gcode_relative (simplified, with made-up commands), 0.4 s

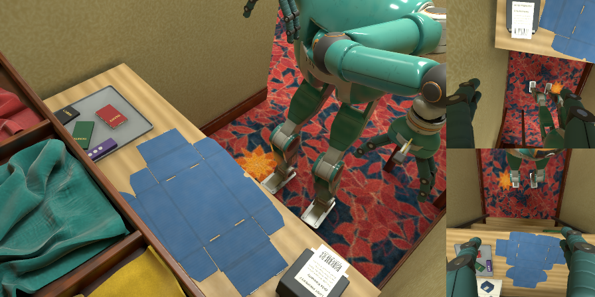R 365 -77 1142, 0 0 -100, 0 100 0, 126, tips 0 -75 146, 12 74 147, -12 74 147. L 493 357 1049, 0 0 -100, 0 -100 0, 126, tips 0 75 145, 12 -74 147, -12 -74 147. Base. Camera 1070 394 1669, -48 -41 -77, -68 74 2

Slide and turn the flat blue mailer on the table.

M100 (base) -13.9 -49.8 0.1
